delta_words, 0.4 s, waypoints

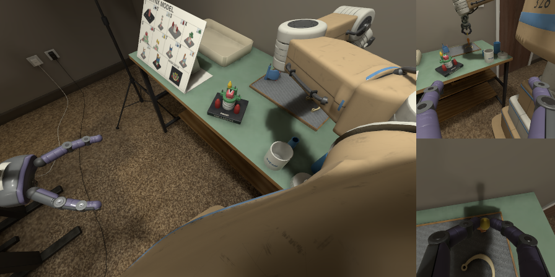R 544 434 568, 58 75 33, 49 0 -87, 11, tips 0 -15 145, 0 12 146. L -232 325 132, 92 28 29, 29 4 -96, 126, tips 0 75 146, 0 -74 147. Base. Camera 566, 0 84 54, 100 0 0

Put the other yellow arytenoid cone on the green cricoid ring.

R left 123 up 10 near 12 tipnear 6 ccw 27 tipleft 7 close 11t500513495i500483492 L right 0 tipaway 0 B500500500
